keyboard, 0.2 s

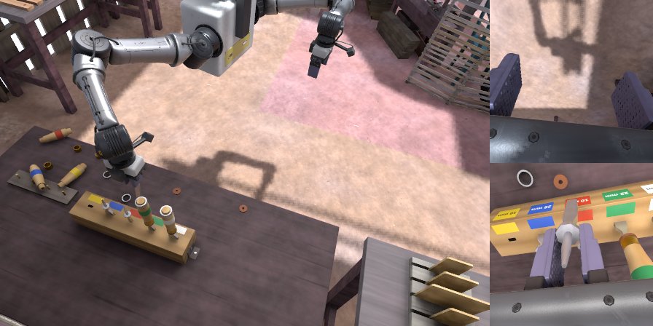R -287 772 525, 2 100 4, 94 0 -33, 19. L 329 706 1040, 0 100 0, -50 0 -87, 94. Base. Camera 983, 5 79 61, 100 -6 0

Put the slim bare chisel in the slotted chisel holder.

R> a54 r2 s10 i3 l1 x9
